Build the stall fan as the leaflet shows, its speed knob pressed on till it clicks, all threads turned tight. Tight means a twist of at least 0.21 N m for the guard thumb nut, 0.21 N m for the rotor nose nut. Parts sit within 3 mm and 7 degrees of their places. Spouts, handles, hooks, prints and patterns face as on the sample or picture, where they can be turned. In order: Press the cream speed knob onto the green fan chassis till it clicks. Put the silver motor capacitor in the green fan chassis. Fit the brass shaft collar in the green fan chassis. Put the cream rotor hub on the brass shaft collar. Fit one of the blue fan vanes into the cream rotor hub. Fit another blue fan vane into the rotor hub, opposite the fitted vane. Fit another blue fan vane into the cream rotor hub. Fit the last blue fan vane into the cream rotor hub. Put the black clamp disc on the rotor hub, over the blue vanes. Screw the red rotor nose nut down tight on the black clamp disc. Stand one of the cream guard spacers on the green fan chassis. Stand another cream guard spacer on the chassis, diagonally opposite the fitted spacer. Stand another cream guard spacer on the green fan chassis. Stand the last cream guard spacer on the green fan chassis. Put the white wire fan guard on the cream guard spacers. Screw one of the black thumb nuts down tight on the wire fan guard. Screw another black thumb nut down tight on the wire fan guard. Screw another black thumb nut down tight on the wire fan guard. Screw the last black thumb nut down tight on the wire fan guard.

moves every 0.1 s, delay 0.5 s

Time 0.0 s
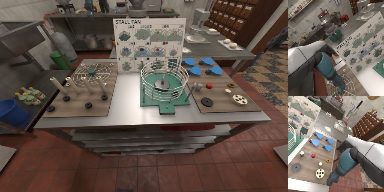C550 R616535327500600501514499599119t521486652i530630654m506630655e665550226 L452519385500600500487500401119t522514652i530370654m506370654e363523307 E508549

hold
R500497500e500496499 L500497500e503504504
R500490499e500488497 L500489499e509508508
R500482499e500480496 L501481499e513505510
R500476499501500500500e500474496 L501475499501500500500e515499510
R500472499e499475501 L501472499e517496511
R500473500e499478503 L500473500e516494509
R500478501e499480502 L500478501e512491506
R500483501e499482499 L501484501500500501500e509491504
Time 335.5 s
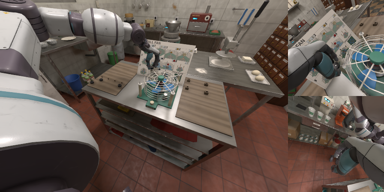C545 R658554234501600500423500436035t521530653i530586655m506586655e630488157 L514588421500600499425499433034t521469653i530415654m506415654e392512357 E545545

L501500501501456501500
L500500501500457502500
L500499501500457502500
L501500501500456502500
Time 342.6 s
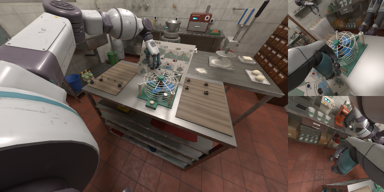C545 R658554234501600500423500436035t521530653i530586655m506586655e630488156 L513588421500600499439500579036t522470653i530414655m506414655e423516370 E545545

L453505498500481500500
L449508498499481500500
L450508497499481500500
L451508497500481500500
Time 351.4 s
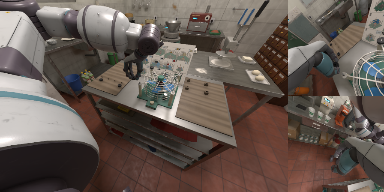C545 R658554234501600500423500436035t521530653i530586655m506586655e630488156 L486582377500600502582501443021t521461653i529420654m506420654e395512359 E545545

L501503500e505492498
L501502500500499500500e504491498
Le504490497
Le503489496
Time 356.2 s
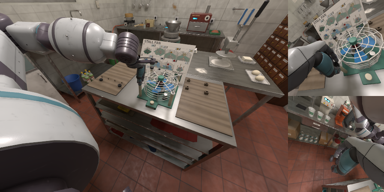C545 R658554234501600500423500436035t521530653i530586655m506586655e630488156 L493587373499600501481501402020t523461653i530420654m505421654e373521347 E545545

L499500499500532500500
L499500500500539500500
L499499500499542500500
L499499500499544500500
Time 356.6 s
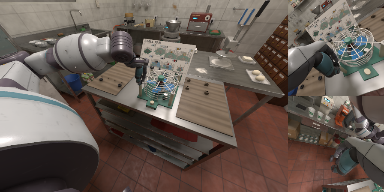C545 R658553234501600500423500436035t521530653i530586655m506586655e630488156 L493587372500600501462501407020t522461653i530421654m505421654e370551344 E545545

L499500501499546500500
L499499501499546499500
L499499501499546500500e503469516
L500499501499541500500
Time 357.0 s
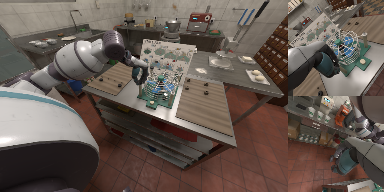C545 R658554234501600500423500436035t521530653i530586655m506586655e630488156 L492588372499600501424500435020t521462653i530422654m505421654e367571336 E545545

L500499501499532500500
L500499501499525500500e505457515
L501499500499522501500
L500499500499520501500
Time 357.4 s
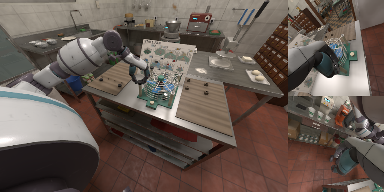C545 R658554234501600500423500436035t521530653i530586655m506586655e630488157 L491588372499600501400500497020t522462653i530422654m506421653e367573336 E545545

L499499501499517500500i499507498e506415508
L499499501500514500500
L500499501500513501500
L500499501500514501500
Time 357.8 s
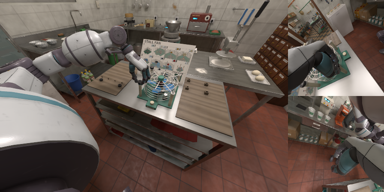C545 R658554234501600500423500436035t521530653i530586655m506586655e630488156 L491588372500600501409500542020t522463653i530422654m506422653e369557342 E545545

L500500501499514500500
L501500501500514500500
L500499502500522501500e528468512
L501499502500532501500
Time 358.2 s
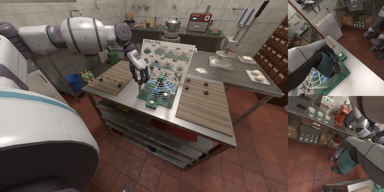C545 R658554234501600500423500436035t521530653i530586655m506586655e630488157 L491588372500600501423499564020t523462652i529422654m506422653e372527347 E545545

L502500501500539501500t499492498i500505499m500503499e548462518
L503499501500543501500t500499500i500501500m500501500
L503499501500542502500t500501500i500500499m501500500
L503499501500536502500t500501500i500500499m500499500
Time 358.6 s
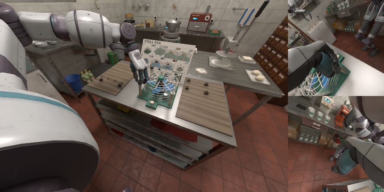C545 R658554234501600500423500436035t521530653i530586655m506586655e630488156 L491588373500600501439500579020t523462652i529421654m506421653e379515349 E545545

L502499501501526501500t499501500i500500499e529486507
L501499501501513501500t499501500i499500500m500498500
L500499500500498501500t499505500i500497500m500496500
L499500501500484501500t500504500
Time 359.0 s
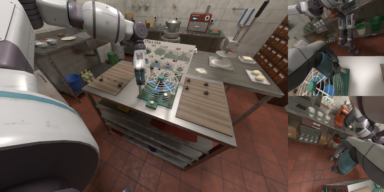C545 R658554234501600500423500436035t521530653i530586655m506586655e630488157 L491588373501600500492500600022t524462653i530420654m505421654e396501356 E545545

L499500502500472500500
L499500500500463500500
L499500499500458499500e455522485
L499499498500458499500
